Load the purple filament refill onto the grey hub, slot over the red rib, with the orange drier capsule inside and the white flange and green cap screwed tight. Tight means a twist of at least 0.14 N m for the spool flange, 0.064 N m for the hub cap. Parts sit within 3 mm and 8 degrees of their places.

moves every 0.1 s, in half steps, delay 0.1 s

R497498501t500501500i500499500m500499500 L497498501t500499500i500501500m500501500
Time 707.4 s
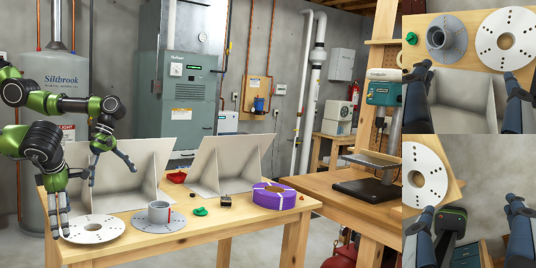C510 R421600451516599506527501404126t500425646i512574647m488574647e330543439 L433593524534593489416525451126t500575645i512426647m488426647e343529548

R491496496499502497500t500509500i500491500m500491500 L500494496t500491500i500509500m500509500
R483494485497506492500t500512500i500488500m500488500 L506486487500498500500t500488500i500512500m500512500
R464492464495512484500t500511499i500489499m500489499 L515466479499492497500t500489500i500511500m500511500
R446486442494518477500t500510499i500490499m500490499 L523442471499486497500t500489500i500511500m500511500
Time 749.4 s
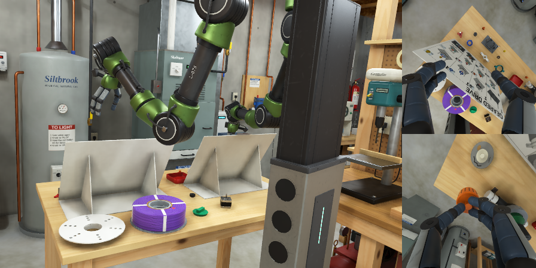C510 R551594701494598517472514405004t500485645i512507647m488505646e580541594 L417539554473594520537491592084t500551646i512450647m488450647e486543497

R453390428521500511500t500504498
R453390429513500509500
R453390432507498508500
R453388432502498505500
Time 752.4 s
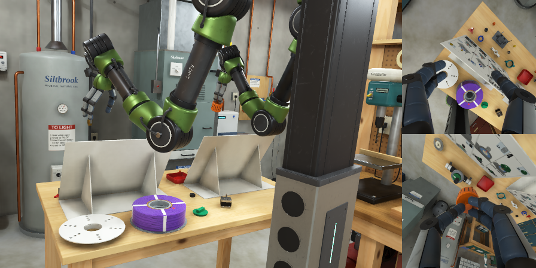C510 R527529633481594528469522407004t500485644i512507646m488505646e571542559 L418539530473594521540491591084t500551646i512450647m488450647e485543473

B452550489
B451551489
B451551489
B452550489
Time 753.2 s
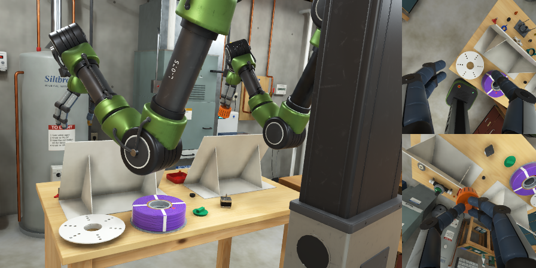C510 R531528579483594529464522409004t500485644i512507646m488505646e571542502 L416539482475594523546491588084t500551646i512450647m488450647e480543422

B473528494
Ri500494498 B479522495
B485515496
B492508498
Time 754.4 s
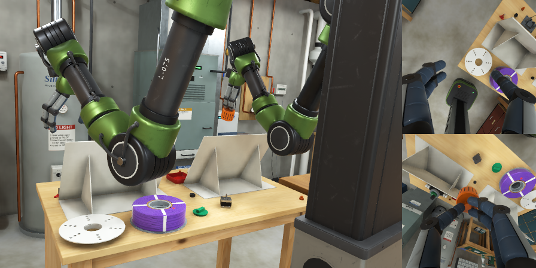C510 R533528562484594530462522410004t500484645i512506646m488505646e571542482 L415539468475594523548491587084t500551646i512450647m488450647e478543404

hold
Rm500498500
hold
Rt500504499m500498499
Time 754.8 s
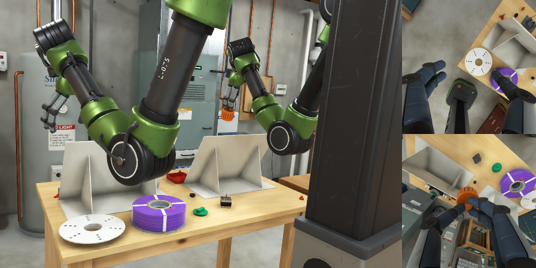C510 R532529563484594529462522410004t500485645i512506646m488505646e571542482 L415540469475594523548491587084t500551646i512450647m488450647e477543404

hold
R496504494
R489514490499500502500
R472532479
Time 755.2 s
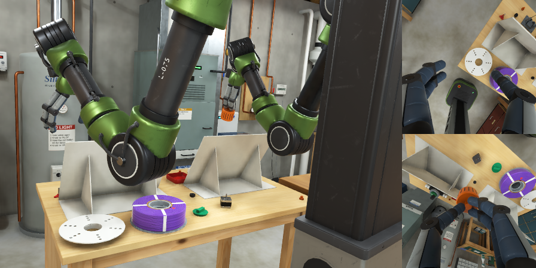C510 R532529562484594530462522410004t500485645i512506646m488505646e571542482 L415539468475594523548491587084t500551646i512450647m488450647e477543404

R456552467498498504500
R438572454497498505500
R427586445497498505500
R419592442495498506500t500503499i500496498m500499500
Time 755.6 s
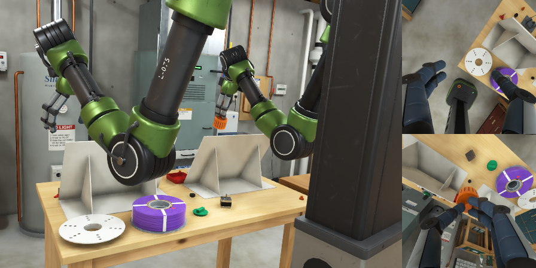C510 R524538557482594528462520410004t500485645i512506646m488505646e572543476 L415540469475594523548491587084t500551646i512450647m488450647e477543404

R418596441495498506500
R418596441496498507500
R419598442496498507500t500504499i500495498m500498499
R419598442495498506500
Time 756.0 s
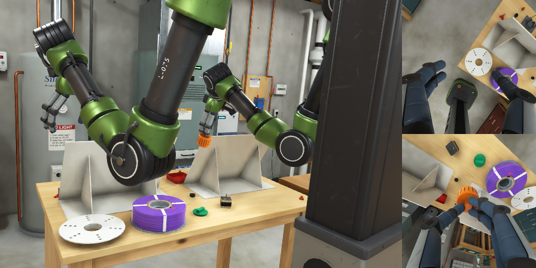C510 R510555547479594526462516409004t500485645i512506646m488505646e574545469 L415540468475594523548491587084t500551646i512450647m488450647e477543404

R419598442491498504500
R415596442487500498500t500505498m500498499
R412592443487500491500i500494498
R411592445481500484500
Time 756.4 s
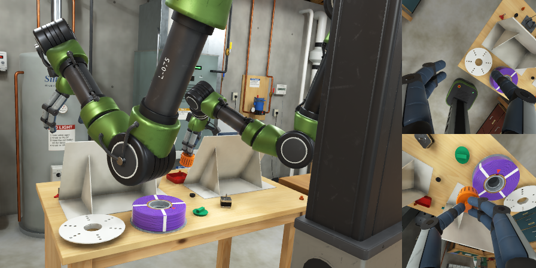C510 R496571538478595521462511408004t500485645i512506646m488505646e573546466 L415539468475594523548491587084t500551646i512450647m488450647e477543404

R411592445478498478500
R416590449477498475500
R426588456477500475500
R445574466481500479500
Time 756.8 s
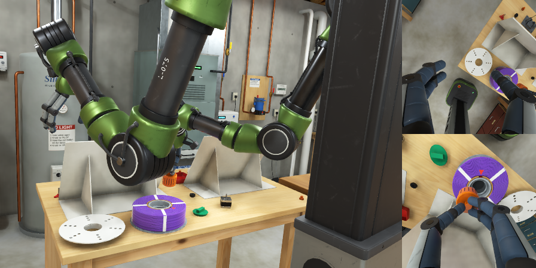C510 R481588528491599509464505407003t500485645i512506647m488505646e560542469 L415540469475594523548491587084t500551646i512450647m488450647e477543404

R465558476487500487500
R482536487493500492500
hold
R501504498
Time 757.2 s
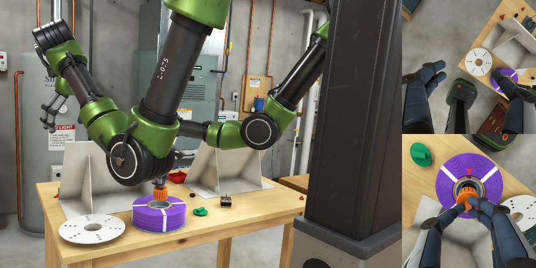C510 R474597524500600502464501407003t500485645i512506647m488505646e549536473 L415540468475594523548491587084t500551646i512450647m488450647e477543403

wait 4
R504498500
hold
hold
R504498500
hold
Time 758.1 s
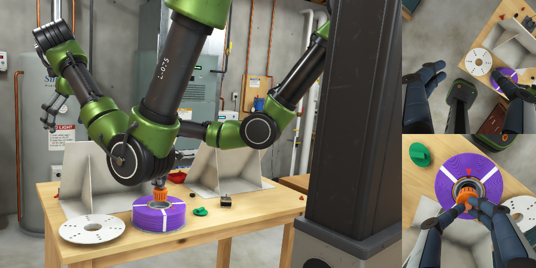C510 R475598524500600501464501407003t500485645i512506647m488505646e548536473 L415540468475594523548491587084t500551646i512450647m488450647e477543403

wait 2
R503502499
R503508499
R501518498499500502500
R501528498
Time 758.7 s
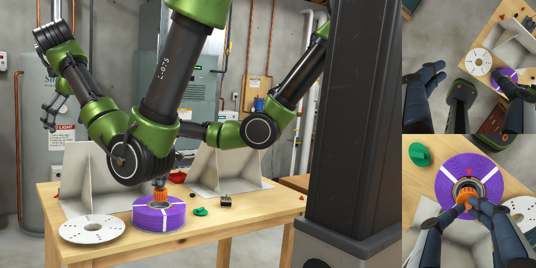C510 R475599524500600501464501407003t500485645i512506647m488505646e548536473 L415540468475594523548491587084t500551646i512450647m488450647e477543404

R503538499
R503542499
R503546499
R503546499
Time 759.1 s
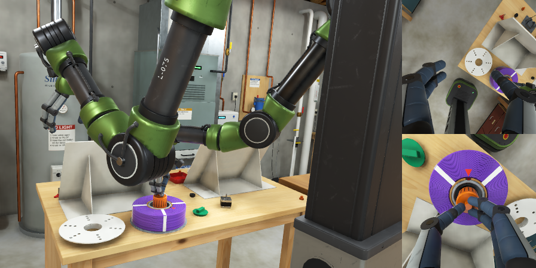C510 R475605524499600501464501407003t500485645i512506647m488505646e547535473 L415540468475594523548491587084t500551646i512450647m488450647e477543404

R503544499
R503540499
R503532499
R503526499
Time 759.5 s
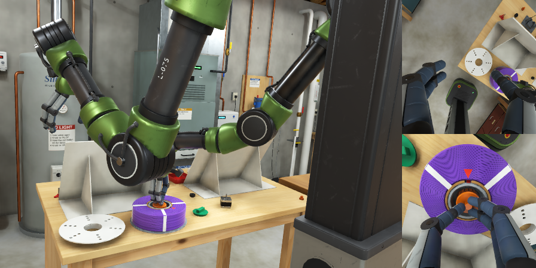C510 R475613524499600501464501407003t500485645i512506647m488505646e546534474 L415540468475594523548491587084t500551646i512450647m488450647e477543403

R503518499
R503512499
R503506499
hold
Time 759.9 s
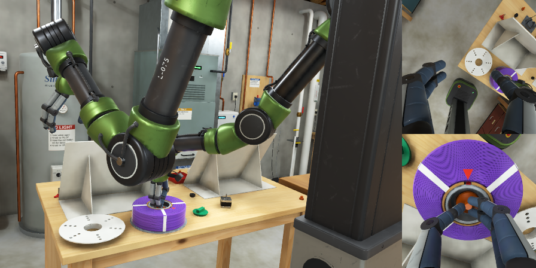C510 R474616524499600501464501407003t500485645i512506647m488505646e544533475 L415540468475594523548491587084t500551646i512450647m488450647e477543403

hold
hold
Rt500503499i500495498 L506510505
R503496499t500501500i500498499m500499500 L509526513501498498500
Rt500499500i500501500m500501500 L516556530504496497500
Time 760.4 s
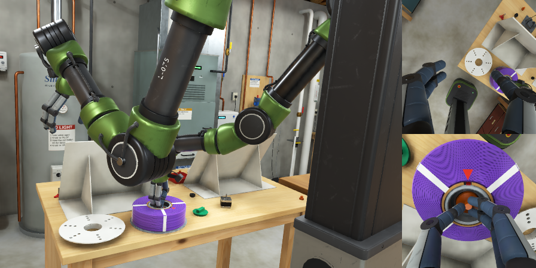C510 R474617524499600501464501407004t500485645i512506647m488505646e544533475 L415540469475594523548491587084t500551646i512450647m488450647e478543403

R503494499t500498500i500502500m500502500 L522580545504494497500
R503488499t500497500i500503500m500504500 L528606556504494496500
R504478500t500496500i500504500m500505500 L531618563504492496500
R511460501503498504500t500494500i500511500m500512500 L532628565503492495500
